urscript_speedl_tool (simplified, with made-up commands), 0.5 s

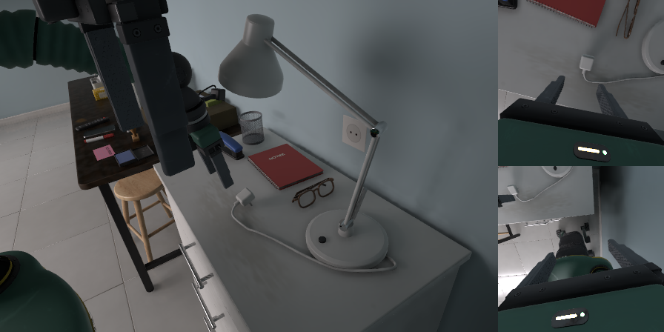R -105 109 253, 0 100 0, 59 0 -81, 110. L -117 388 611, 16 98 12, 53 1 -85, 68. Base. Camera 508, -6 52 85, 99 12 0

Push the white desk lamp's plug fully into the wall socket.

right: speedl(in_tool([0.000, 0.001, 0.000, 0.00, 0.00, 0.00]), a=5)
right: rq_move(0)
left: speedl(in_tool([0.014, 0.013, 0.090, -0.02, 0.05, 0.01]), a=5)
left: rq_move(97)
set_base([0.000, 0.000, 0.000])
